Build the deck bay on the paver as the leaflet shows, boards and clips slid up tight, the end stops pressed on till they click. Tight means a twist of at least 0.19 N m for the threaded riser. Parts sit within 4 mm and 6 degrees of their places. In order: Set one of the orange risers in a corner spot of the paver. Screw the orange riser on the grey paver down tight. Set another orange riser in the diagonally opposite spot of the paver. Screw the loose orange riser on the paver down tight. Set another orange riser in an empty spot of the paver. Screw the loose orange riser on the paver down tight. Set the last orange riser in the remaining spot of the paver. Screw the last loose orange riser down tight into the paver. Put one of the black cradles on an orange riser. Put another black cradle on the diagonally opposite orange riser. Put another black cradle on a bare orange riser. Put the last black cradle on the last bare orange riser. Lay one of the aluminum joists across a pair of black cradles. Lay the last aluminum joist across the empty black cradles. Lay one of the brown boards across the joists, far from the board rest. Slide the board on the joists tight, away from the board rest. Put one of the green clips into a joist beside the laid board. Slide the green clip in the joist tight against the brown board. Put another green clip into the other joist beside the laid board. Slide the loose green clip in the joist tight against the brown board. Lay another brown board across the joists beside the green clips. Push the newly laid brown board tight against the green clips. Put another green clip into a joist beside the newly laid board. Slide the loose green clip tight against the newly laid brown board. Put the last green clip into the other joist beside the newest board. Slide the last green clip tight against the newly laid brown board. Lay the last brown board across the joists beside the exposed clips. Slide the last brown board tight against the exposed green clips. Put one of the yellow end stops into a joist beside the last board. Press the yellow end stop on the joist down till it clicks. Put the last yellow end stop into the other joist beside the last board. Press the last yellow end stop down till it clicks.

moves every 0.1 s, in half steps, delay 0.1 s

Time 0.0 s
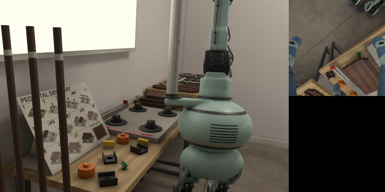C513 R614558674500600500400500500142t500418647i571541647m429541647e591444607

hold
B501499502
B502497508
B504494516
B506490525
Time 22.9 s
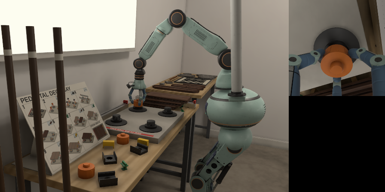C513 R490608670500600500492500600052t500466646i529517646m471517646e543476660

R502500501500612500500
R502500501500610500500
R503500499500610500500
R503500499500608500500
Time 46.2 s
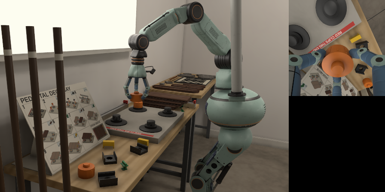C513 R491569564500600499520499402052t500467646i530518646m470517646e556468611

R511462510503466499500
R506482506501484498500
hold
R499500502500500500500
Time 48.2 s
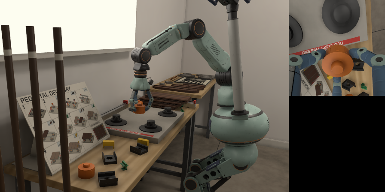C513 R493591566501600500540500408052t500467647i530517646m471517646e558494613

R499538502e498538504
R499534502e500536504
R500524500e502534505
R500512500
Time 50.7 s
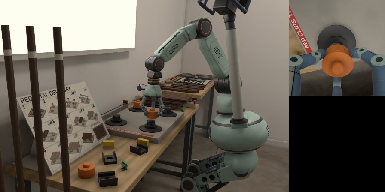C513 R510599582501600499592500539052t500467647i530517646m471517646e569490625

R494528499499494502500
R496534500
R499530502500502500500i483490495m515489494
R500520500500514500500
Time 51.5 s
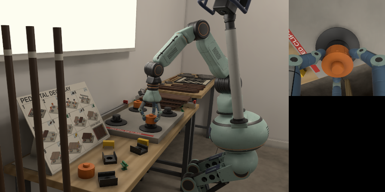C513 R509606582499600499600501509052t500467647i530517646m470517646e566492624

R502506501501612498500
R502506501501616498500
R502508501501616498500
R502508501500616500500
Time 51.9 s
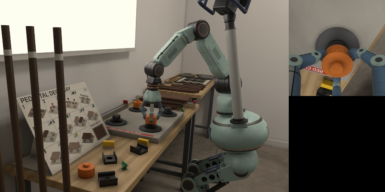C513 R509606582500600500574500432052t500467647i530517646m470517646e566492624

R500506500500614500500
R500506500498614499500
R500508500498614499500
R500508500499616497500
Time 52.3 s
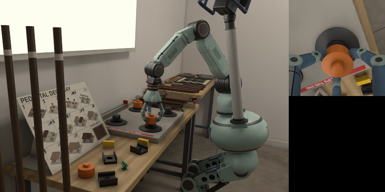C513 R509607582499600500497500400052t500467647i530517646m470517646e566492624

R501506498501616498500
R500506500500614500500
R500508500500614500500
R498508499500614500500
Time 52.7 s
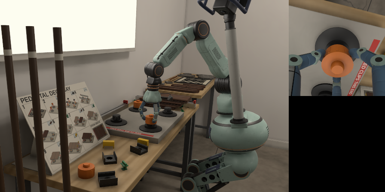C513 R509607582500600500422500437052t500467647i530517646m471517646e566493623

R498506499500616500500
R498506499498612499500
R498508499498614499500
R497508501500614500500
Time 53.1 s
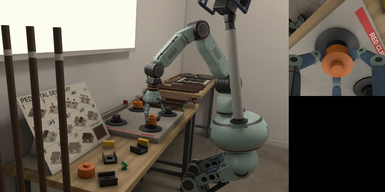C513 R509607582500600500402500518052t500466647i530517646m471516646e566493623

R499506502501614498500
R499506502501614498500i485490495m516491494
R499508502500614500500
R499508502500616500500
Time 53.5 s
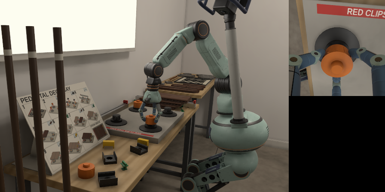C513 R509607582500600500449501586052t500466647i530516646m471516646e566493623

R499506502501614498500
R499506502501612498500
R499508502501608498500
R499506502501588498500
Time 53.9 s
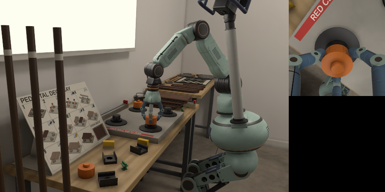C513 R509607582500600499531501595052t500466647i530516646m471517646e566493623

R499506502500560500500
R499506502500534500500
hold
hold
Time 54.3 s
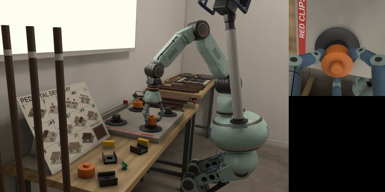C513 R509607582500600499564501577052t500466647i530516646m471517646e566493624

Rt500512496i488494496m511492496
Rt500504499i496498499m504497499
Rt500499500i501500500m499501500
Rt500497500i503501500m498502500
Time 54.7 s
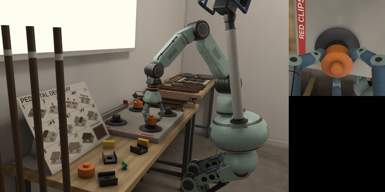C513 R509607582500600499564501576053t500466647i530517646m469517646e566493624

Rt500495500i505502500m496503500
Rt500492499i507504500m493504500
Rt500494500i505504501m495503501
Rt500497500i503502500m498502501
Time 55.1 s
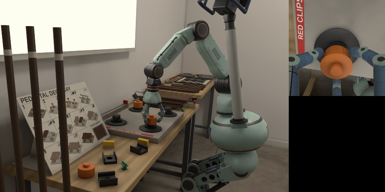C513 R509608582500600499564500576066t500459646i536519646m464520646e566493623

R500500500500496500500i500501500
R500500500500474500500
R500500500500446500500
R500500500502418501500
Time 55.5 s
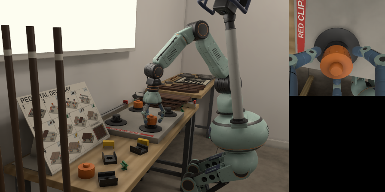C513 R509608582500600499553500585069t500457647i537521647m464522647e566493623

R500500500502400501500
R500500500500394500500
R500500500500390500500
R500500500500390500500
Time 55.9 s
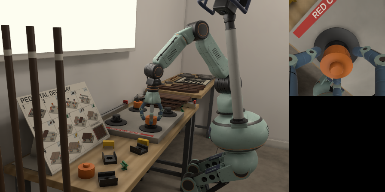C513 R509608582500600500481500598069t500457647i537521647m464522647e565493623

R500498500500390500500
R500498500500390500500
R500500500500390500500
R500500500500390500500
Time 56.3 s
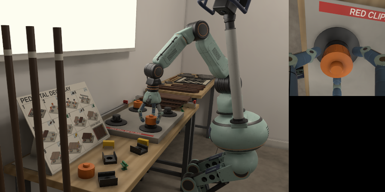C513 R509608582500600501414500551069t500457647i537521647m464522647e566493623

R500500500500390500500
R500500500500390500500
R500500500500390500500
R500500500500390500500
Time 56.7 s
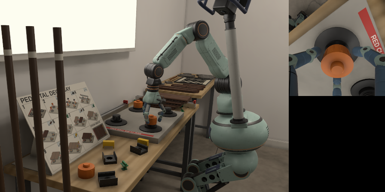C513 R509608582500600501404500470069t500457647i537521647m464522647e566493623

R500500500500390500500
R500498500500392500500
R500498500500390500500
R500500500500388500500
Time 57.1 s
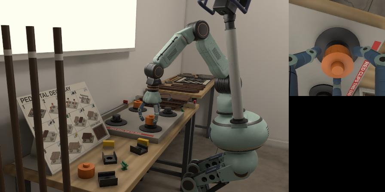C513 R509608582500600500458500409069t500457647i537521647m464522647e566493623

R500500500500390500500
R500500500499388502500
R500500500499390502500
R500500500500392500500
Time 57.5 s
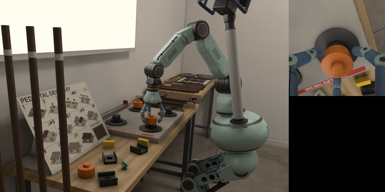C513 R509608582500600500539500408069t500457647i537521647m464522647e566493624

R500500500502388501500
R500500500502390501500
R500500500500392500500
R500500500500392500500
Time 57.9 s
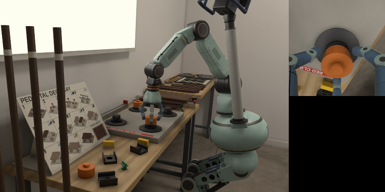C513 R509607582500600500595500468069t500457647i537521647m464522647e566493623

R500500500499398502500
R500498500499418502500
R500498500500442500500t500505500i496498500m504497500
R500500500500470500500
